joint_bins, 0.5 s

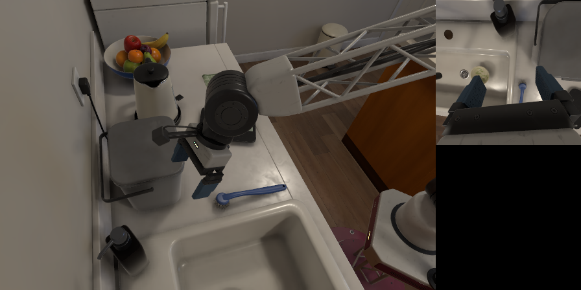R joints -33 5 16 90 16 45 146, 731 512 289, 23 39 -89, 85 -53 -1, 94. Camera 545 780 790, 27 -57 -78, -88 -48 5

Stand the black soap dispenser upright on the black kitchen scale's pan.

124 140 145 115 208 90 40 255
